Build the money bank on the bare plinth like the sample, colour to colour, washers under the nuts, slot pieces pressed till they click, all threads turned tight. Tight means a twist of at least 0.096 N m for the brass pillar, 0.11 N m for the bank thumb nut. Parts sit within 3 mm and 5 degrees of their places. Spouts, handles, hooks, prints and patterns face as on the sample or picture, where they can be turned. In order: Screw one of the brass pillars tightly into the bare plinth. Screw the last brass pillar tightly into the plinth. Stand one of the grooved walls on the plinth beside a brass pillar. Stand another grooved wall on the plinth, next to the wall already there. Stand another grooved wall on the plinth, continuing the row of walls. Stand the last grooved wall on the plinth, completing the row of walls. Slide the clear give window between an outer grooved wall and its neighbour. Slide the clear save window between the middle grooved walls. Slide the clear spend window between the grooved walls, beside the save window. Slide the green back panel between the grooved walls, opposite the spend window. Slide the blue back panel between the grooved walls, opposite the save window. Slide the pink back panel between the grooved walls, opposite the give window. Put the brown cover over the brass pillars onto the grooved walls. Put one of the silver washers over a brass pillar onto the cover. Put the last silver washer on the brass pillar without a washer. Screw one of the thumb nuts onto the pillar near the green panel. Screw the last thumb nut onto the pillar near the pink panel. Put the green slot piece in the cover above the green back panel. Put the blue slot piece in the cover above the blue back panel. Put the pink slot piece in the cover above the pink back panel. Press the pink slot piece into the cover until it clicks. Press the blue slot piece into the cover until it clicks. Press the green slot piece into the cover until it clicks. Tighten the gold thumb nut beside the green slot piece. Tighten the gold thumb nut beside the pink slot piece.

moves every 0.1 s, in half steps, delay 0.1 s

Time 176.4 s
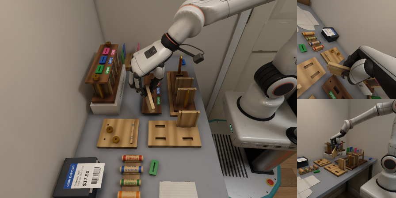C547 R489614367493599513403497475005t521551676i533578678m509578677r486560580l471554577e625526381

R506486524520532503500
R506486526520532501500
R508486529520534501500
R512484533524542500500
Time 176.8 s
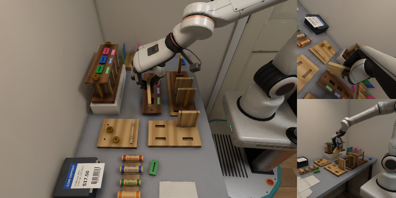C547 R490612374497596527400497500005t521551676i533578678m509578677r486560580l471554577e625526381

R517482541528552496500
R523480548533560492500
R529480550533562488500
R533480548531562484500
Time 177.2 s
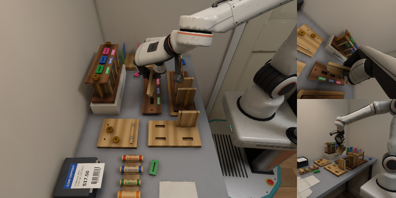C547 R498607386520587545411496546005t521551676i533578678m509578677r486560580l471554577e615526378

R539480551529562480500
R545484551528562476500
R551484555526564472500
R556492560522564469500
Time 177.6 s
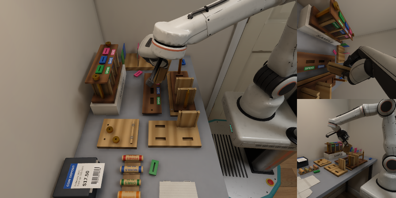C547 R509602398554572543441497581005t521551676i533578678m509578677r486560580l471554577e597529374

R564500566518564469500
R566524568514562469500
R566554568510560467500
R554580558506550470500
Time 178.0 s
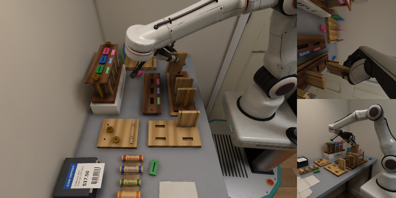C547 R525609411582555517482497598005t521551676i533578678m509578677r486560580l471554577e581535376

R536594538504538476500
R519588521501524484500
R507566508501512492500
R506536502
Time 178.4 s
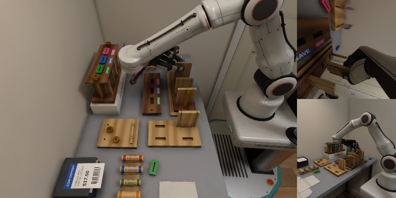C547 R529625414589546503498497600005t521551676i533578678m509578677r486560580l471554577e568543380

hold
R502500500
hold
hold
hold
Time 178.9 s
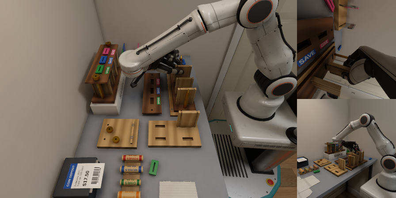C547 R529626414588547504497497600005t521551676i533578678m509578677r486560580l471554577e567544380

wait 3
R502504500
R504510500
R504514500
R502514500
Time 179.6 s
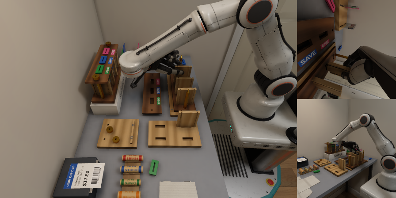C547 R529628414588546504497497600005t521551676i533578678m509578677r486560580l471554577e567544380

R502514502
R502516500
R504516500
R504512500
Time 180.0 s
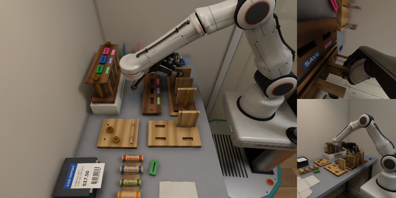C547 R529631415589546504497497600005t520551676i532578678m509578677r486560580l471554577e565545380

R504508500
hold
hold
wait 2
R504502498t503517495i499491497m499492497l500500501
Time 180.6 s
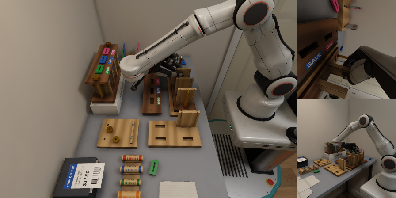C547 R529631415588546504497497600005t520551676i532578678m509578677r486560580l471554577e565545380

R504498498t499500500i500499500m500499500r500500499l500500501
Rt500499500i500501500m500501500r500500499l501500500
Rt500499500i499501500m500502500r500499500l501500500
Rt500499499i499502499m500502499r500500501
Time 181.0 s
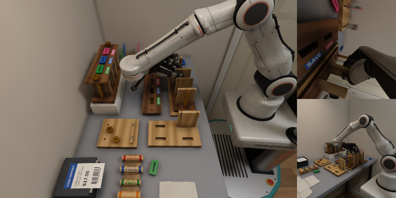C547 R529631414588546504497497600010t520549677i532580679m509580678r486560580l470554577e565545380

R504496500t500498499i500502499m500502499r500501500
R502486500t501492500i500511500m500509500r500499503l501500502
R502472500i501511500m500510500r500496505
R502454500t501496501m500507501r500498508l500501505
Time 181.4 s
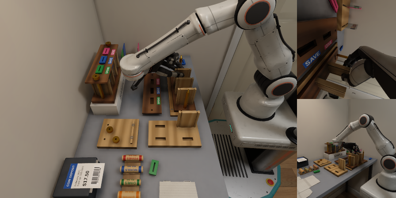C547 R529628414588547504497497600025t520542676i532589678m509589677r486558583l470554579e567544380

R502442500i501502500l500501505
R502436502r500499504l500501504
R502440502r499500503
R502454500r499500503l500501501
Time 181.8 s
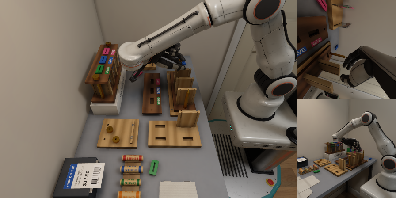C547 R529615414588547504497497600028t521541677i533591678m509591678r486557590l470555584e572540380

R502470500r500500503
hold
R502496502
hold
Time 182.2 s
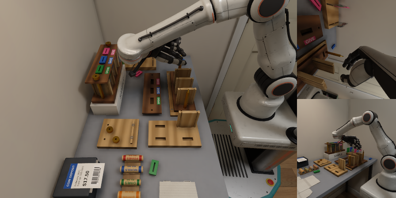C547 R529611414588547504497497600028t521541677i533591678m509591678r486557593l469555584e573540380

hold
R504500500
Rt500494501i500509502m499495496
Rt500477503i497527504m498479479
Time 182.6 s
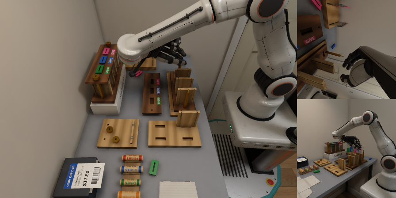C547 R529611414588546504497497600030t521540677i533593679m509590677r486557593l469555584e573540380

Rt500458501i496545501m499474456
Rt501454497i492543496m501480443
Rt501467495i492528494m502493454
Ri493512496m501500477
